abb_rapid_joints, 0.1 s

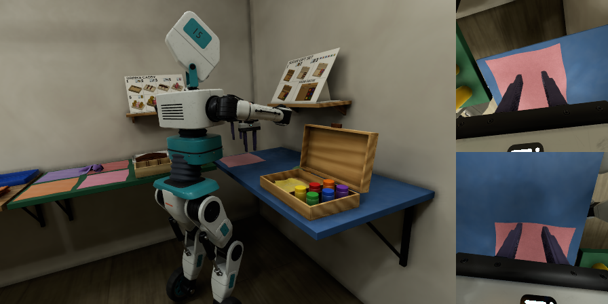R joints 77 21 -78 97 -101 98 16, 438 -49 899, 0 0 -100, -86 52 0, 44. L joints 107 23 -116 75 -69 77 -76, 551 151 939, 0 0 -100, 85 -52 0, 43. Torso joints 357. Base. Camera -692 -925 1234, 71 67 -23, 67 -74 -8
T_ROB_R: MoveAbsJ [76.7,20.5,-78.0,97.2,-101.4,98.4,15.8], vmax, fine, tool0;
T_ROB_R: g_MoveTo 44.4;
T_ROB_L: MoveAbsJ [107.5,23.2,-116.2,74.7,-68.8,76.6,-76.1], vmax, fine, tool0;
T_ROB_L: g_MoveTo 43.1;
Set_torso [356.7];
Set_base [0.0,0.0,0.0];

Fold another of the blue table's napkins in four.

T_ROB_R: MoveAbsJ [76.7,20.7,-78.0,97.4,-101.5,98.3,15.8], vmax, fine, tool0;
T_ROB_L: MoveAbsJ [107.5,23.0,-116.2,74.6,-68.8,76.7,-76.0], vmax, fine, tool0;
Set_base [0.0,0.0,3.9];
